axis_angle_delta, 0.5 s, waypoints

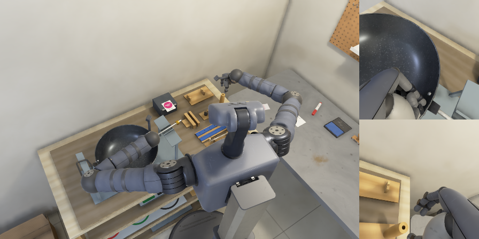R 653 -330 203, 0 0 -100, 97 -25 0, 40, tips 15 19 124, 24 75 125, 6 74 125, -10 40 66, -21 39 60. L 458 190 191, 34 -57 -75, -44 -80 41, 0, tips 21 -44 80, 17 -48 125, 6 -44 74, -10 -40 66, -22 -39 60. Base. Camera -412 401 1478, 57 -24 -78, -36 -93 2

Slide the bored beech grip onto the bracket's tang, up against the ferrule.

right position: -0.1 0.0 -6.8; rotation: -0.05 0.72 -0.69 0.7; gripper: 4.1; thumb: 0.0 0.0 0.0; middle: 0.0 0.0 0.0; ring: 0.0 0.0 0.0; little: 0.0 0.0 0.0
left position: 0.0 0.0 0.0; thumb: 0.0 0.0 0.0; index: 0.0 0.0 0.0; middle: 0.0 0.0 0.0; ring: 0.0 0.0 0.0; little: 0.0 0.0 0.1
